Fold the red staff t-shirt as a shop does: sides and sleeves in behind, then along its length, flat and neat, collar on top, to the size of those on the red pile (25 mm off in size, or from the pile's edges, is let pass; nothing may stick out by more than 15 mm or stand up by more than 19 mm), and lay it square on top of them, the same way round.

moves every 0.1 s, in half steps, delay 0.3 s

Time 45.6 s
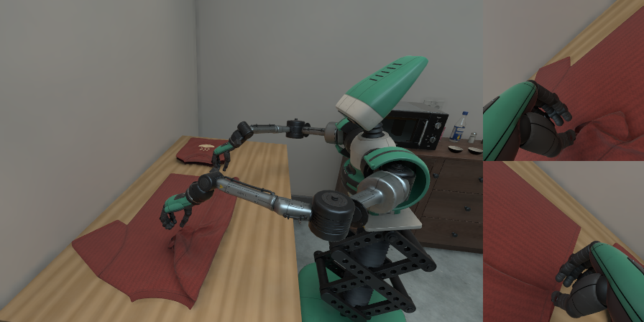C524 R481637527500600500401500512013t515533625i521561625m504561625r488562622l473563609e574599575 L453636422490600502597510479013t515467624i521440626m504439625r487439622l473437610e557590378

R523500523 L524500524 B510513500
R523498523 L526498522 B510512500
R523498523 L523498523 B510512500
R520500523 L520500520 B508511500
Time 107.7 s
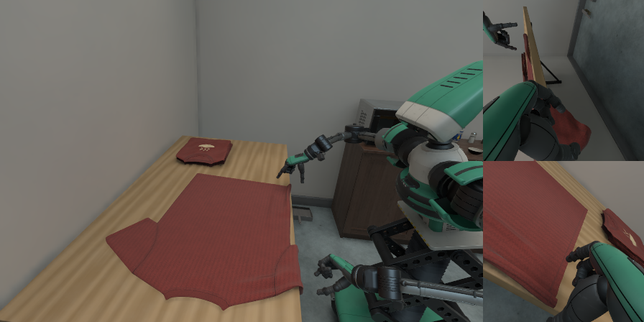C524 R563643519489599501401488512069t515489623i515604624m506544574r490540566l479539560e653602577 L567664392430571509488501401032t515486624i515421625m506456574r490460566l478461560e661593327

R509502502501500514500t500503501i500495501 L496504502
R509502502501500514500t500511502i500487502m500500498r500501499l501500499 L495506503499500502500
R509504502501500514500t500504500i500496500m500499500r500500501l500500501 L495506503499500504500
R509506502502500515500t500501499i500499499m500500501r500500501l500500501 L496506502
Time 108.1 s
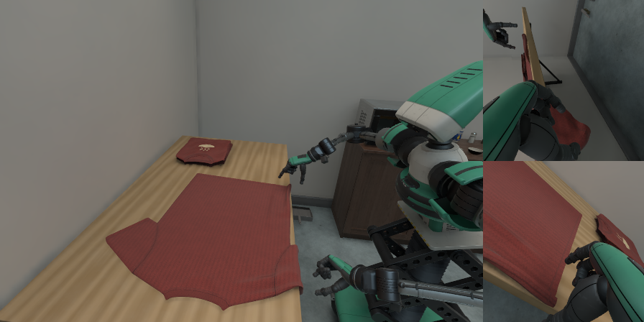C524 R564643519480598503403480512062t515494624i516599625m506544574r490540566l478539559e656602578 L566665392429570509487500401032t515486624i515421625m506456574r490460566l478461560e660593327

R509506502502500515500t500498499i500502499m500500501 L496506502499502504500
R509504502502500515500t499501499i499498499 L495506503
R507504501501500517500t499503500i499496500 L495508503
R507506501501500517500t500506500i500496500 L493508502500500503500t500501500i500499500
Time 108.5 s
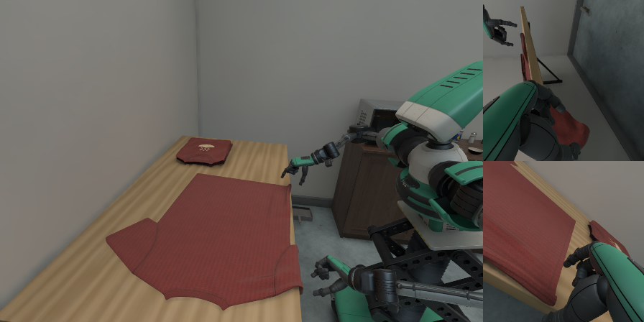C524 R566644519470595504405470512054t515500625i516593626m506543574r490540566l478539560e660602579 L565666393427568509487499401032t515486624i515421625m506456574r490460566l478461560e658593327

R509508502501500517500t500504500i500495500 L493508502499500504500
R509508502504500517500t500506500 L495506503499502504500
R510508501504500517500t500509500i500496500 L495506503
R507506501501500517500t500506500i500495500 L493506502497500503500
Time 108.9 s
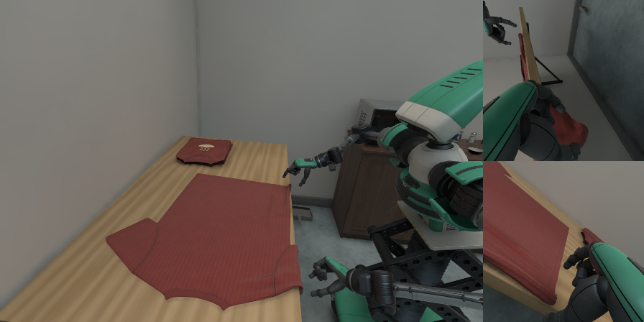C524 R567645520459591505410459511048t515503625i515589626m506544574r490540566l478539560e664602580 L563668393426567509486498401032t515486624i515421625m506456574r490460566l478461560e656593327

R509508502501500517500t500503500i500495500 L495508503497500503500
R509510502501500517500t500503500i500495500 L495506503499502504500
R507510501502500515500i500495500 L495506503
R506508502502500515500t500505500i500495500 L493506502500500503500
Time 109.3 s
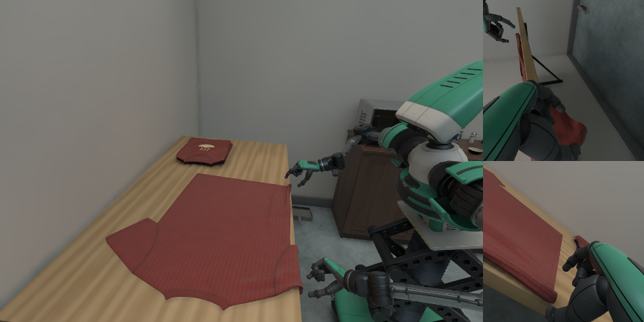C524 R568646520449586506415448511038t515511625i515583625m506544574r490540566l478539560e667603581 L562669394425565509485497401033t515486624i515420625m506456574r490460566l478461560e654593327

R506510502502500515500t500503500i500495500 L496508502500500503500
R506510502502500515500t500504500i500495500 L495506503
R506510500501500514500t500504500 L496504505499502502500
R506510500502500513500t500504500i500496500 L496504502497502503500
